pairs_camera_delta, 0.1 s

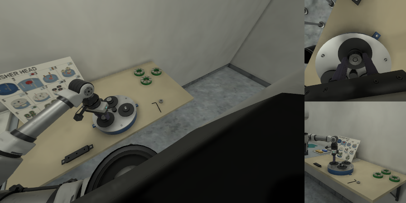R -275 86 575, 0 61 79, -98 -14 11, 40. Base. Camera 602, 0 -61 -79

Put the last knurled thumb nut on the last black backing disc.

position x=+1 y=-6 z=-6 rotation rx=+0.0 ry=-0.2 rz=-0.2 | base forward=+0 left=+0 turn_left=+0.0
